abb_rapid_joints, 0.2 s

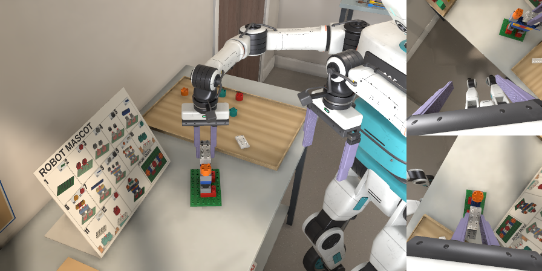R joints 86 32 -82 73 -95 95 -27, 564 -216 148, 0 -1 -100, 92 -40 0, 30. L joints 109 25 -85 108 111 -97 85, 368 60 277, 0 0 -100, 0 -100 0, 128. Torso joints 353. Base. Camera 977 673 1001, -32 -71 -63, -91 42 0
T_ROB_R: MoveAbsJ [86.4,32.4,-82.2,72.6,-94.8,95.0,-26.6], vmax, fine, tool0;
T_ROB_R: g_MoveTo 30.4;
T_ROB_L: MoveAbsJ [109.0,25.1,-85.0,107.9,110.6,-96.8,84.9], vmax, fine, tool0;
T_ROB_L: g_MoveTo 128.0;
Set_torso [352.7];
Set_base [0.0,0.0,0.0];

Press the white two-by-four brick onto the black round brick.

T_ROB_R: MoveAbsJ [85.4,32.3,-82.5,72.2,-95.3,94.0,-26.9], vmax, fine, tool0;
T_ROB_R: g_MoveTo 0.9;
T_ROB_L: MoveAbsJ [108.9,25.0,-85.0,107.6,110.5,-96.8,84.7], vmax, fine, tool0;
